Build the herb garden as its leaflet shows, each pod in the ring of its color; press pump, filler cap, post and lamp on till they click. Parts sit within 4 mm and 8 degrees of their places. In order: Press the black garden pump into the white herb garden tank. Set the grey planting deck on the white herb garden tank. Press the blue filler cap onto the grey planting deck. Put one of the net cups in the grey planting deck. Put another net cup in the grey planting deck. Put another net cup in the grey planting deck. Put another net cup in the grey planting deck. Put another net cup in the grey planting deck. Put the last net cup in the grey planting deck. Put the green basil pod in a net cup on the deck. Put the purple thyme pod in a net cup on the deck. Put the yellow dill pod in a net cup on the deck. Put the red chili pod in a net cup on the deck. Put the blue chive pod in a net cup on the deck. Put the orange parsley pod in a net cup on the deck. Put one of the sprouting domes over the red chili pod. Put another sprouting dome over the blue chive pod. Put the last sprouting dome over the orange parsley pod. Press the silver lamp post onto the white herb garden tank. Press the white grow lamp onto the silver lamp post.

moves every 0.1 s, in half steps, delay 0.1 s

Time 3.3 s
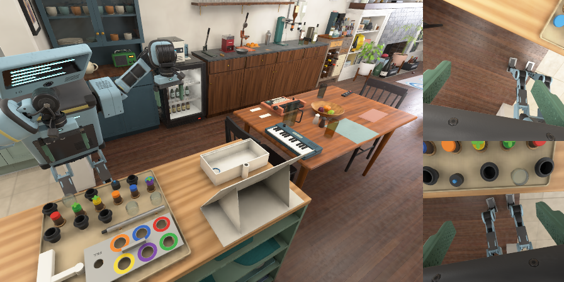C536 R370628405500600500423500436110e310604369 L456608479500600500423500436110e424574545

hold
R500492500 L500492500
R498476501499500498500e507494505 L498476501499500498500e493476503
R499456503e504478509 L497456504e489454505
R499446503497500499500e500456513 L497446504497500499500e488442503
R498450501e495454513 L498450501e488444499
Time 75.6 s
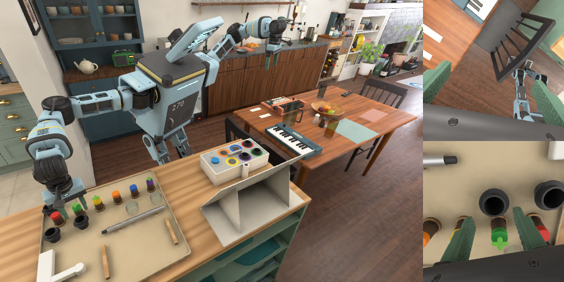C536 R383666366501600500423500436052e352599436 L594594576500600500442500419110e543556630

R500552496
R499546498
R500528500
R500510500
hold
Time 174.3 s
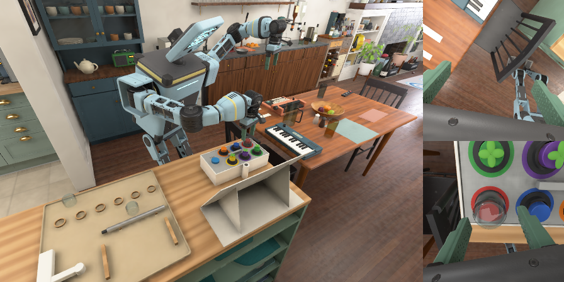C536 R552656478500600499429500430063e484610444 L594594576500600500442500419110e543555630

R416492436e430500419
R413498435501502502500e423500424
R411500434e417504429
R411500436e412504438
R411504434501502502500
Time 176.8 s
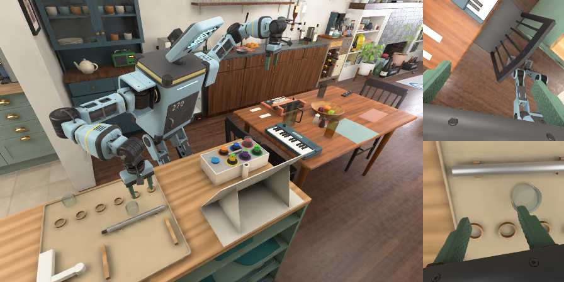C536 R434667390501600500424501435063e365605423 L594594576500600500442500419110e543556630

R450508462498502501500
R478504482
R494502496
R500500500500500500500
hold
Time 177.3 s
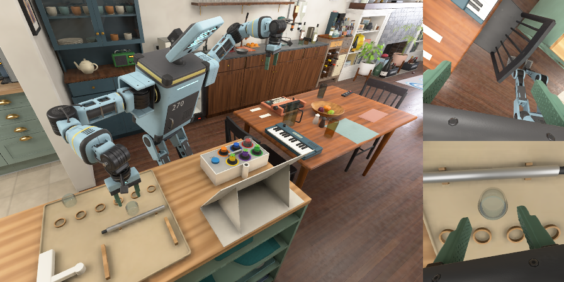C536 R425669383500600500423500436063e361604427 L594594576500600500442500419110e543556630

hold
R503524501
R504550500
R502562499
R499554498
R500532500
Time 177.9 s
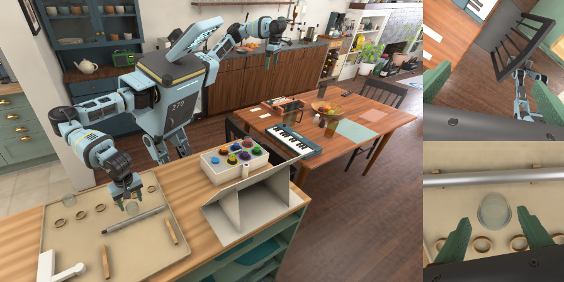C536 R426677384500600500423500436063e363605425 L594594575500600500442500419110e543556630

R500512500
hold
hold
R500498500500500500460
R500498500500500500460
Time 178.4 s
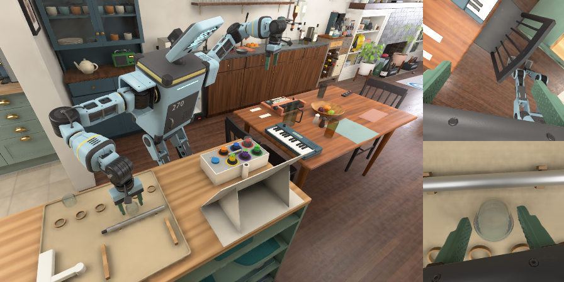C536 R426682383500600500423500436063e363605425 L594594576500600500442500419110e543556630

R501500502500500500460
R501500502500500500460
R500494500500500500490
R504466503500500500490
R513438509500498500490
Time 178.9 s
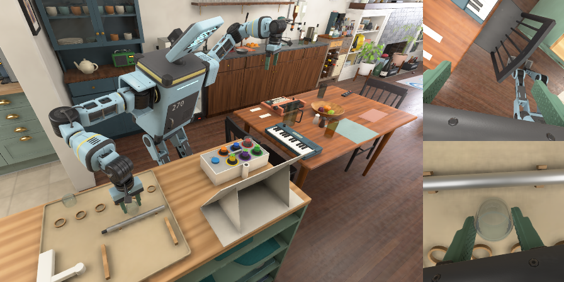C536 R426680384500600500423500436048e363605425 L594594575500600500442500419110e543556630

R538434528
R564448549
R581464561500498500500
R587476565
R588482567502498499500
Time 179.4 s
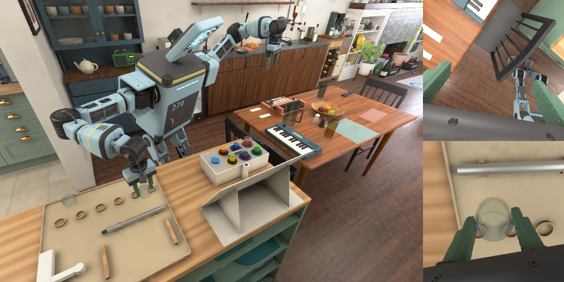C536 R440666395500600499424500435048e366605423 L594594576500600500442500419110e543556630

R588482568
R588480568500498500500
R588482568500498500500
R588482568e586508467
R588482568502498499500e593504471
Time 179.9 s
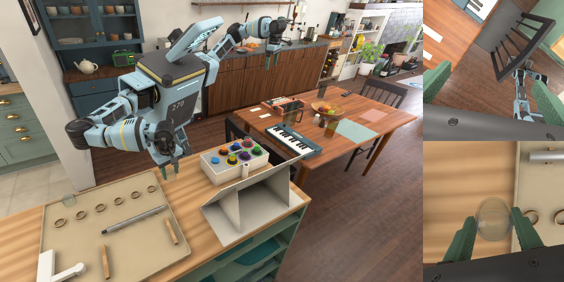C536 R464661413500600499425500434048e384610413 L594594575500600500442500419110e543556630

R588480567e600504476
R586482567501498502500
R588480568500496500500
R588484567
R588484568
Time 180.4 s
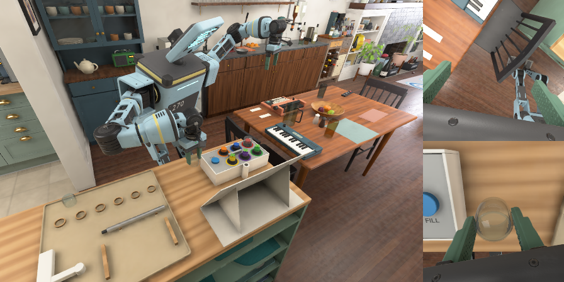C536 R488656432500600500427500432048e412611407 L594594575500600500442500419110e543556630

R588484568502498499500e609494514
R588486568e609490523
R588490567500498500500e605492529
R589494570
R588496568499498498500
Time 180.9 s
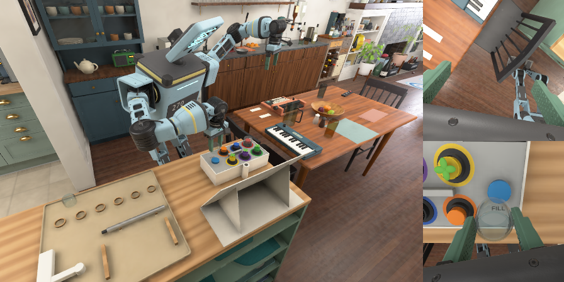C536 R512653450499600500428499431048e443610412 L594594575500600500442500419110e543556630

R588496568
R586500567501498497500
R577506558
R563510547500498500500e557496548
R535508527
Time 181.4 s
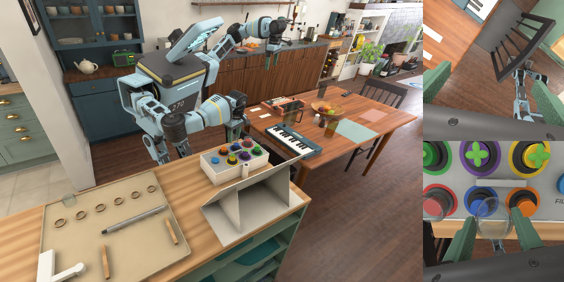C536 R535653468500600500429500430048e468610426 L594594576500600500442500419110e543556630

hold
R499502498
hold
hold
hold
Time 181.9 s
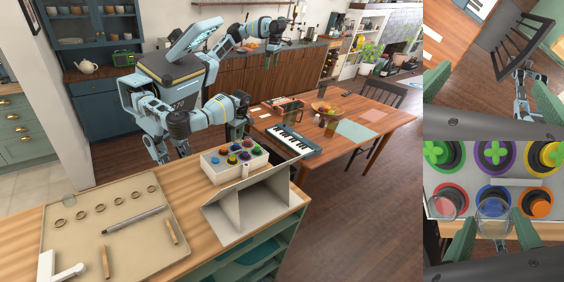C536 R538653470500600500429500430048e472609430 L593594575500600500442500419110e543556630

R500522500
R501546497
R501550497
R502540499
R500522500
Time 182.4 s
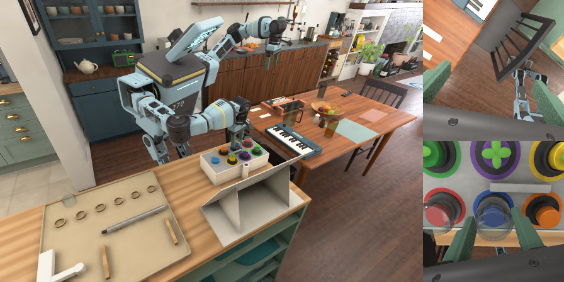C536 R538662470500600500429500430048e472614430 L594594575500600500442500419110e543556630

hold
hold
hold
R500502500500500500515
hold
hold
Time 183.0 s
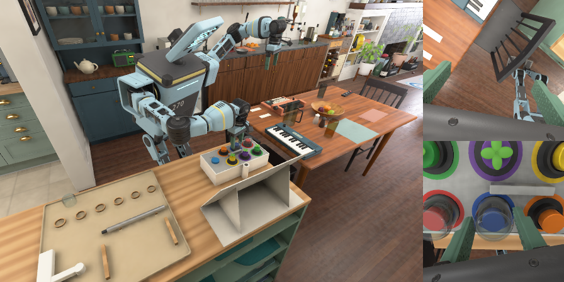C536 R538664470500600500429500430059e472615430 L594594576500600500442500419110e543556630

hold
R500484500
R500458500
R480448492
R446462475e457480461
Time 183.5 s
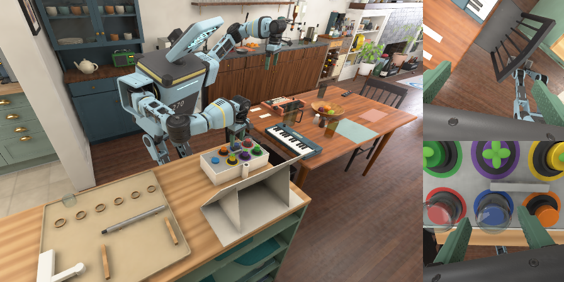C536 R537658470500600500429500430063e472613430 L594594576500600500442500419110e543556630

R420482459500502500500e431490444
R405494450e416500441
R401502450e406506443
R401506452e403506451
R403508451501502502500
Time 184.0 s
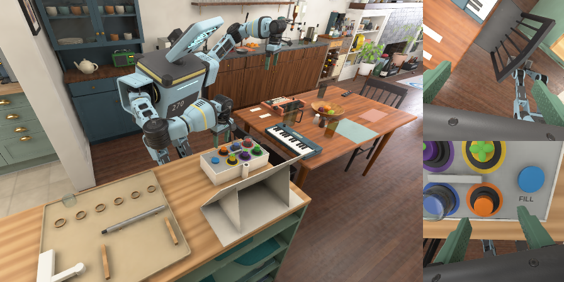C536 R515655458501600500428500430063e453611417 L594594575500600500442500419110e543556630

R402510449
R401510450
R401510452500502500500
R401510452
R401508452
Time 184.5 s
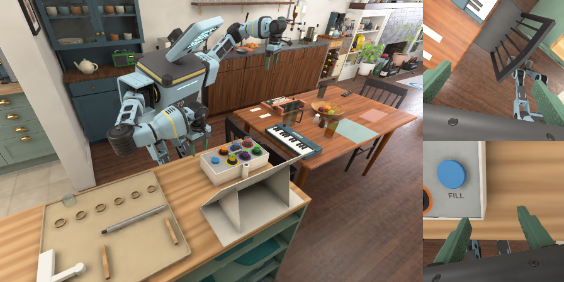C536 R488657445501600500427501431063e424613408 L594594575500600500442500419110e543556630

R403508451499502503500
R403510451
R403510451
R403508451500502500500
R403508451
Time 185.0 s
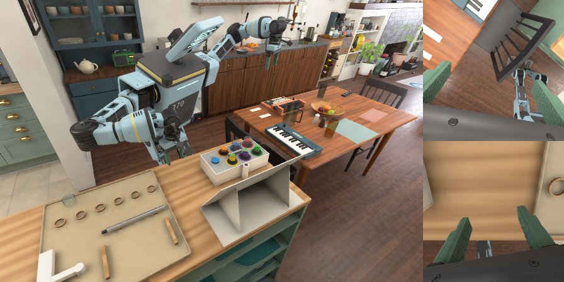C536 R461660432500600500426500432063e390610411 L594594575500600500442500419110e543556630

R401508452
R400508455e396476566
R399508460501502502500
R398508463
R398508463498502501500
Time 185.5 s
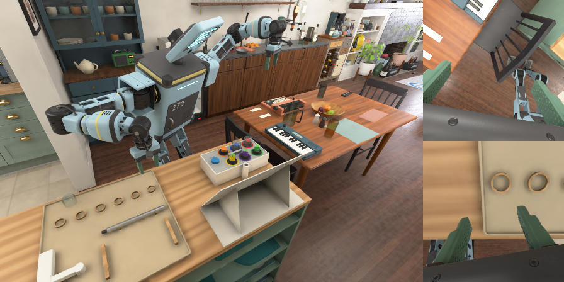C536 R434662420500600500426501433063e360604428 L594594575500600500442500419110e543556630

R398510463e434480580
R397510465e444486578
R397508465500502500500e457486572
R396508464e462486569
R396508464e471490560
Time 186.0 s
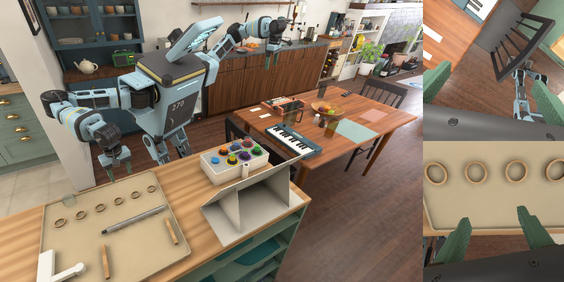C536 R406664410501600500425501434063e343598450 L594594576500600500442500419110e543555631

R399508465499502503500e478494551
R399508465e482496542
R397508465e486498536
R397508465500502500500e491498527
R399510465e493504519
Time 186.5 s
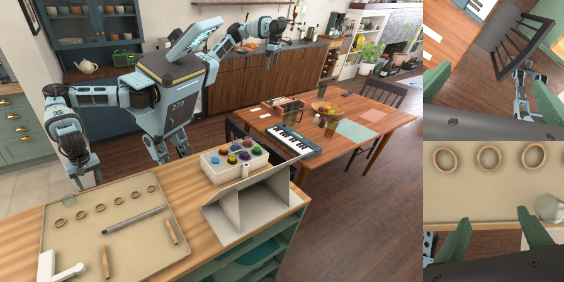C536 R378667400500600500424500435063e337597463 L594594576500600500442500419110e543556630

R404508466e496506511
R415506470e498506505
R439504479
R473502491
R495500498498502501500
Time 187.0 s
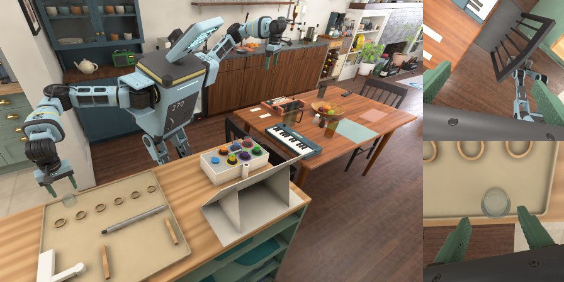C536 R356669393501600500424501436063e336598466 L593594575500600500442500419110e543556630

hold
hold
R503526496
R502550495
R502560495
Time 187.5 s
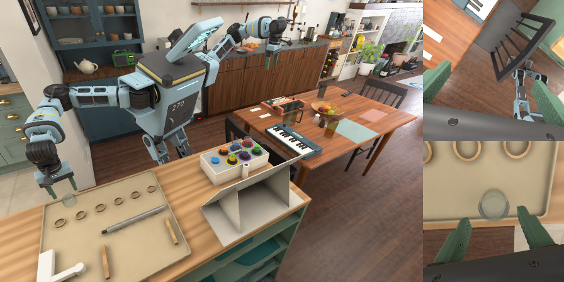C536 R357672392500600500423500436063e336598465 L594594576500600500442500419110e543556630

R501556497
R500534500
hold
R501500502
hold
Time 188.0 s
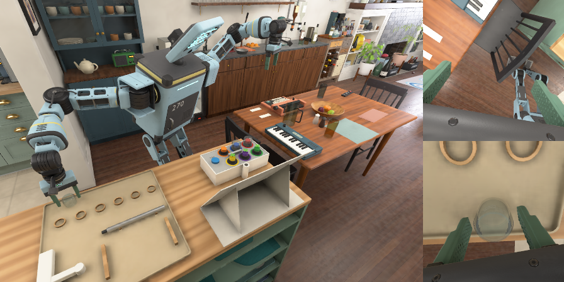C536 R357682392500600499423500436063e337601462 L594594576500600500442500419110e543556630

R500500500500500500460
R500500500500500500460
R500500500500500500460
R500500500500500500460
R500494500500500500490
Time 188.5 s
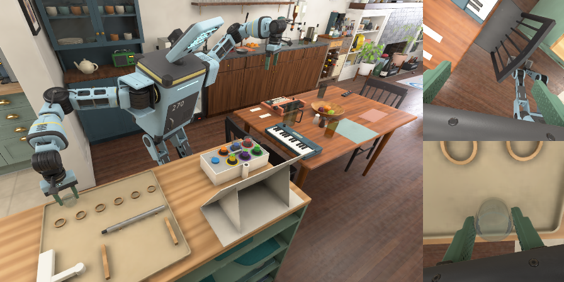C536 R357682392500600499423500436048e337601463 L594594575500600500442500419110e543556630

R504466500500500500490e497496508
R513438505500498500490e495488513
R544438519e497482512
R578452529e500484504
R599470534503498501500e505490491
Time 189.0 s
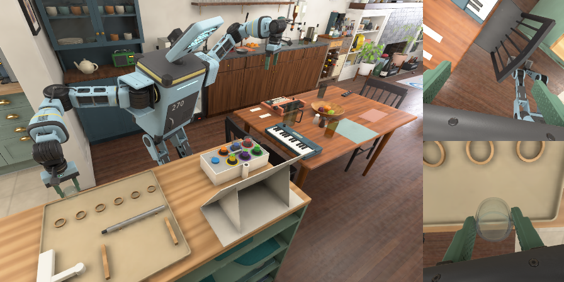C536 R364670394500600499424499436048e336598465 L593594576500600500442500419110e543556630

R603484535502498499500e507494483
R606490535e510496475
R607490537e513500467
R604488536500498500500e516504459
R604488536e520506450
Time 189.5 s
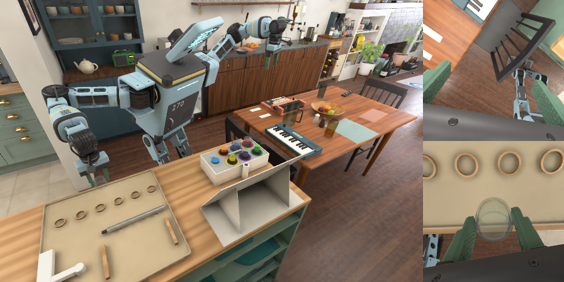C536 R392666404500600499424499435048e338597460 L594594576500600500442500419110e543556630

R607488537502498499500e529508440
R604490536e535512434
R604490536501498497500e542516431
R604488536e553516426
R607488537500498500500e564520416
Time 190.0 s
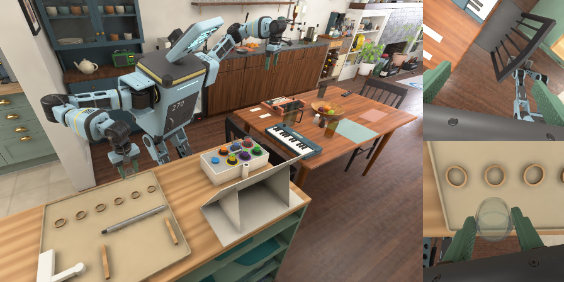C536 R420662414500600500425500433048e346599443 L594594575500600500442500419110e543556630

R605490538e581524414
R605488538
R602492542502498499500
R603486543
R600488547e613522439
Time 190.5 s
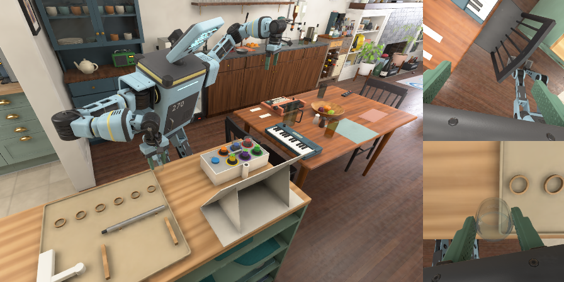C536 R449659425500600500426500432048e369606421 L594594575500600500442500419110e543556630

R601488549500498500500e621516448
R601488549
R599490550
R599488550501498497500
R599488550
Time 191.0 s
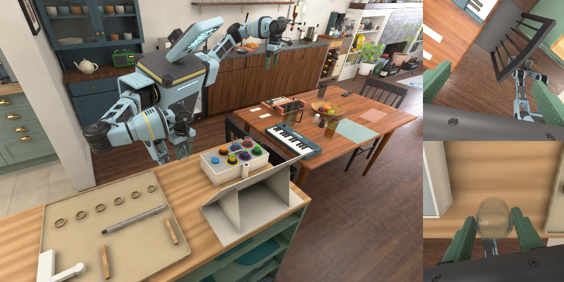C536 R476656439499600500427499431048e403611408 L594594575500600500442500419110e543556630

R599488550
R599490550500498500500e620496513
R601490549e617490521
R601490549
R599494548499498498500
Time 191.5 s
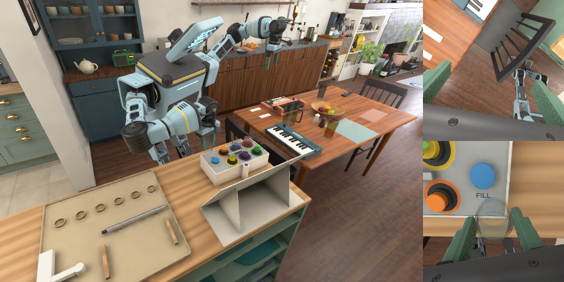C536 R503653452499600500428500430048e436611410 L594594575500600500442500419110e543556630

R587500542
R569508533
R540508518
hold
R500500500
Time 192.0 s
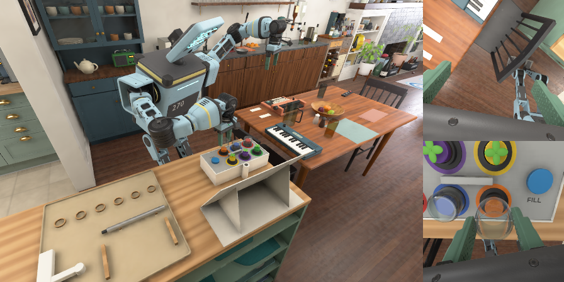C536 R521653461500600499429499430048e457611419 L594594576500600500442500419110e543556630

hold
R500504500
R499522498
R501542497
R501546497
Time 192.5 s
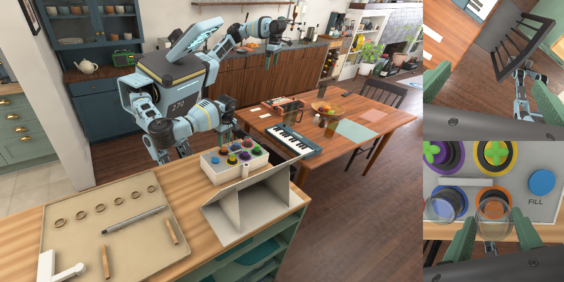C536 R521657461500600499429500430048e457613419 L594594576500600500442500419110e543556630

R499540498
R500522500
R501506502
R500500500
hold
hold
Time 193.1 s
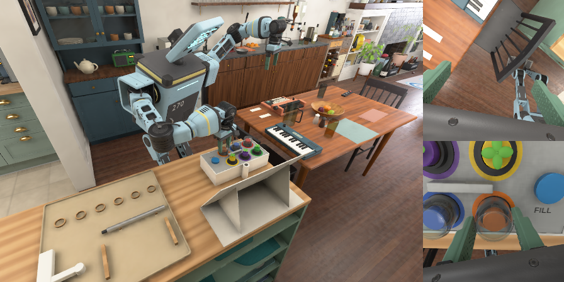C536 R521663460500600499429500430048e456617419 L594594576500600500442500419110e543556630

hold
hold
R500500500500500500515
hold
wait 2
R500490500
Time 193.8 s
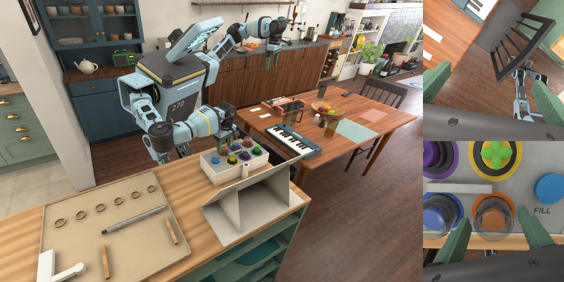C536 R521663460500600500429500430063e456617419 L594594575500600500442500419110e543556630

R500464500e502476499
R492450493501494497500e492468493
R472460469499484494500
R448480447497474490500
R434492432498472487500
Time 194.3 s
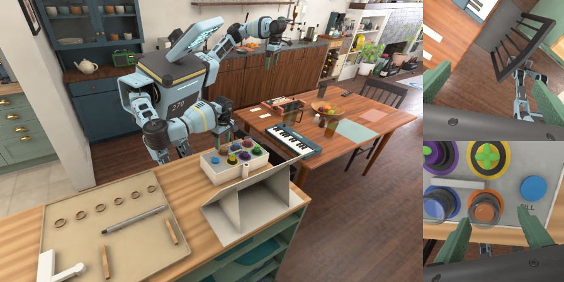C536 R517655456504600499435502424063e453612416 L594594576499600500442500419110e543556630

R429506427498470487500
R429512426498468487500
R431514427498468487500
R429516427498468487500e371498491
R428518428498468486500e370492503
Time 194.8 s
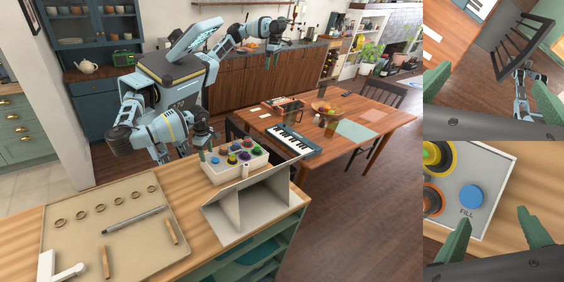C536 R498657436516599501460507409063e421614408 L594594576500600500442500419110e543556630

R427520427498468486500
R429518426498468487500
R429518426498468487500
R428518428498468486500
R428518428498468486500
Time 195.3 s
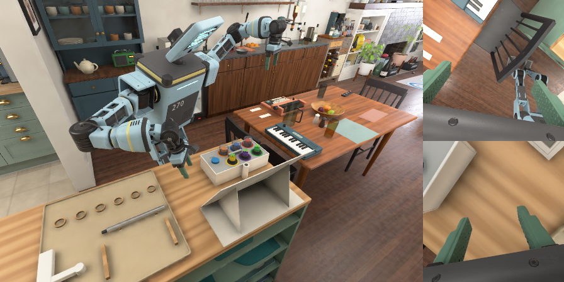C536 R479662416528596506490509401063e388612412 L594594575500600500442500419110e543556630

R427518427496468487500
R427518427497468488500
R428518428498468487500
R427518427498468486500
R425518427498468486500
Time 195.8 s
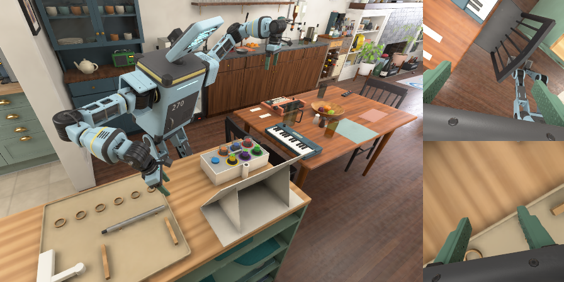C536 R459667397538591515521507402063e370606421 L594594576500600500442500419110e543556631

R426518429498468486500
R429516432497470488500
R437516439497472488500
R453512454497478490500
R476506478
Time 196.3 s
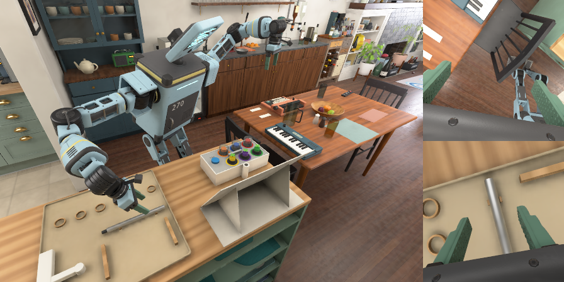C536 R440672378544587524547501412063e367605423 L594594575500600500442500419110e543556630

R493502495
R500500500
hold
hold
R500524500500498500479
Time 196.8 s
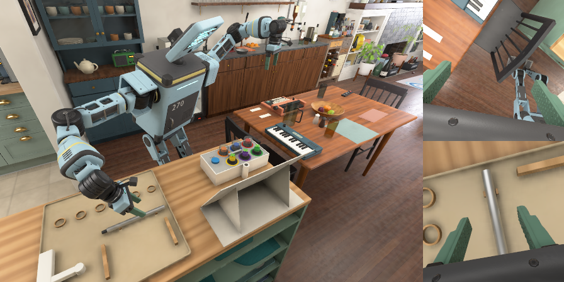C536 R438672377544586525549500413063e367606422 L594594576500600500442500419110e543555630

R498548501
R499560503
R500554500
R498532501
R500510500
